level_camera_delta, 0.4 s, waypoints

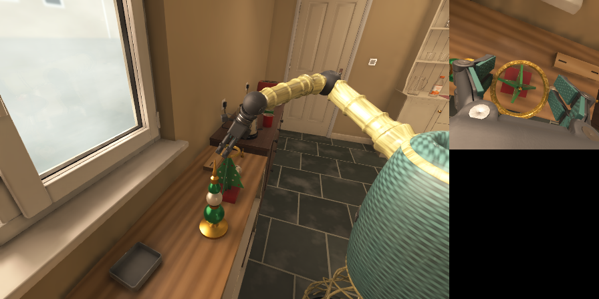R 19 417 775, -43 89 14, 30 0 95, 100. Camera 665, 2 48 88, 100 -4 0

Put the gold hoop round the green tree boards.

R502528501500501500494
